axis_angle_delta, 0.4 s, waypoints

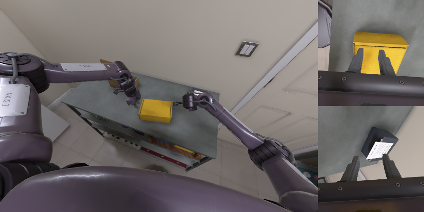R 618 -136 154, 64 -26 -73, 76 35 54, 46. L 543 228 139, 9 -11 -99, 100 4 8, 30. Base. Head 9 53. Camera 130 12 711, 59 10 -80, 16 -99 0

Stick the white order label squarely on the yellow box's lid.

right position: 2.5 -0.8 0.2; rotation: 0.03 -0.32 -0.95 17.0
left position: 0.7 2.7 0.2; rotation: -0.87 0.30 -0.39 1.3
base: 0.0 0.0 0.0
